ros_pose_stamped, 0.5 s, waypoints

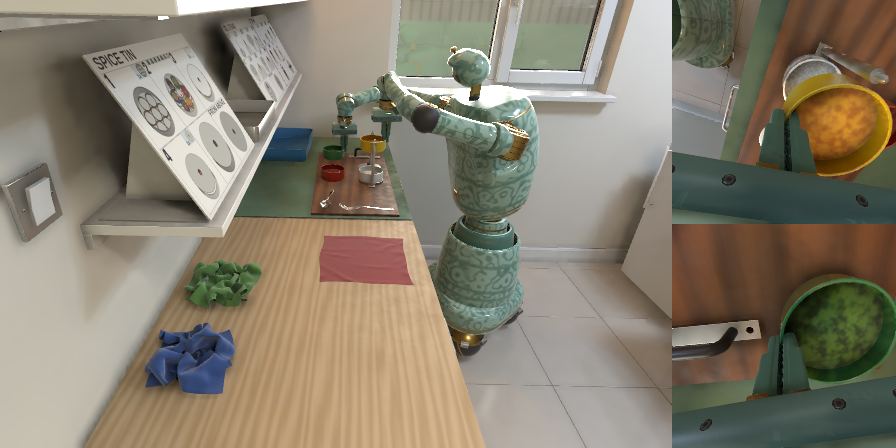R 568 -374 51, 0 0 -100, 100 -8 0, 2. L 472 -64 186, -1 -1 -100, 100 -7 -1, 3. Base. Camera 984 1498 676, -18 -86 -47, -98 19 2
right_pose: {position: {x: 0.5679, y: -0.3744, z: 0.0507}, orientation: {x: 0.733, y: 0.680, z: 0.001, w: 0.001}}
right_gripper: {position: 0.0020}
left_pose: {position: {x: 0.4721, y: -0.0640, z: 0.1861}, orientation: {x: 0.731, y: 0.683, z: -0.006, w: 0.000}}
left_gripper: {position: 0.0026}
base: {forward: 0.0000, left: 0.0000, turn_left: 0.000}

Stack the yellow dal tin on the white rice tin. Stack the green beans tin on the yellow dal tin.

right_pose: {position: {x: 0.5679, y: -0.3743, z: 0.0509}, orientation: {x: 0.733, y: 0.680, z: 0.002, w: 0.002}}
right_gripper: {position: 0.0003}
left_pose: {position: {x: 0.4725, y: -0.0642, z: 0.1304}, orientation: {x: 0.731, y: 0.683, z: -0.005, w: 0.001}}
left_gripper: {position: 0.0000}
